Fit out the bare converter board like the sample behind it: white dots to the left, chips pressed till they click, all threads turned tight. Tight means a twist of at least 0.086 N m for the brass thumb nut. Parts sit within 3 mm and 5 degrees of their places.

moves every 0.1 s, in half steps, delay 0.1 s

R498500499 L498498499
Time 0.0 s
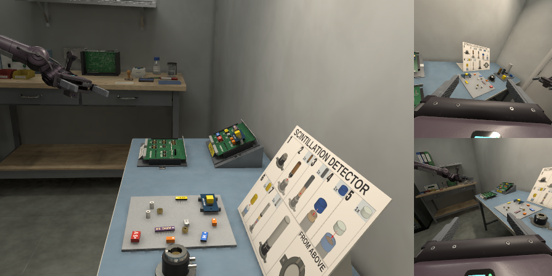C519 R398571376522515597597509477110e349490285 L407554520579512440445474421110e290504527

R498504499 L498504499
R498516499e500518500 L498516499e502518501
R498530499e501532498 L498530499e500534500
R498542499e500544500 L498542499e500544500
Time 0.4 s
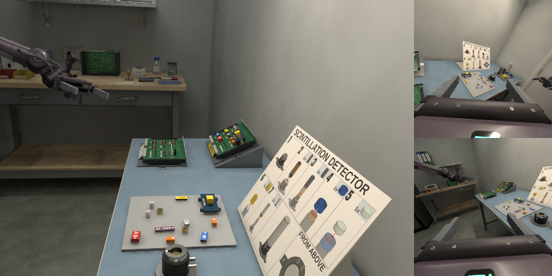C519 R398576376522515597597509477110e348494285 L407559520579512440445473421110e290508527

R498552499e498552503 L498550499e506546499
R498548499e498548503 L498546499e504544501
R498540499e500542500 L498540499e502540501
R497542501e500544500 L497542498e500542500
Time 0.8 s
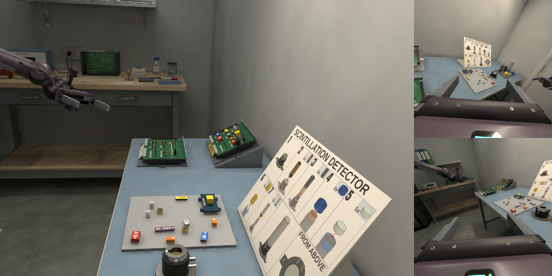C519 R398586376521515597597509477110e348505286 L407569520579512440445473421110e291518527

R498540499e500542500 L497540498e500542500
R498540499e500540500 L498538499e500542500
R498534499e501536498 L498534499e500540500
R498522499e504524498 L498522499e496534499
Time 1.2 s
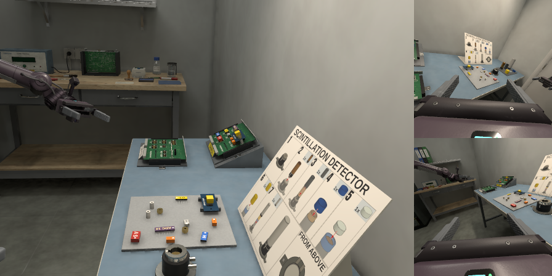C519 R398595376521515597597509477110e348514286 L407578520579512440445473421110e290527527

hold
hold
hold
hold
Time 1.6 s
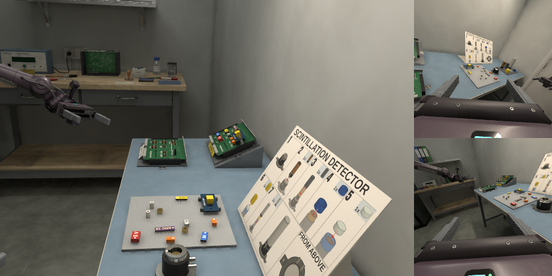C519 R398596376521515597597509477110e349515285 L407579520579512440445473421110e290529527

hold
R506488516507500507460 L498484499495506504460
R516476534514500514460 L497466498489514509460
R525464550517500521460 L499446502484518513460
R530456560521500526500 L501434503479520517500
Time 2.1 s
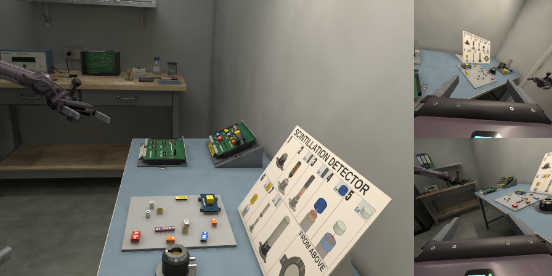C519 R400593381521509597596518478110e348519286 L407574520575512435441466427110e293525531

R530450563523498527460 L503420509478520519500
R528446562523494527460 L503412517478518522460
R527444561523492527460 L507404526480514520460
R524442562523490527471 L511400531479510517460
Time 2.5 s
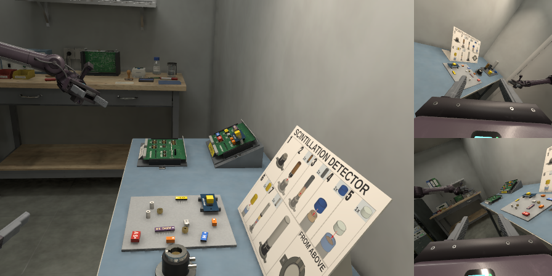C519 R407581395517496598590541486053e349528291 L408556524563511423439446442061e300515537

R521440559521486526500 L518400534478504514500
R519438558519482525500 L524404533481500511500
R516438559518480524500 L529418524486498507500
R515438558516478523500 L533432515489498505500
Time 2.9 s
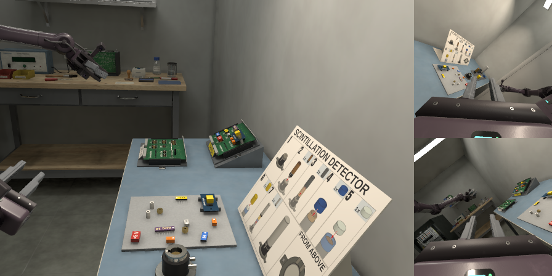C519 R412568409507483598580559504031e355536297 L413535531560505420444432453028e305509539

R513438557513476523500 L535448502492498502500
R510438557512472522500 L534458492494500501500
R507442555507470519500 L534470484
R503442553503468517500 L535474480499502502500
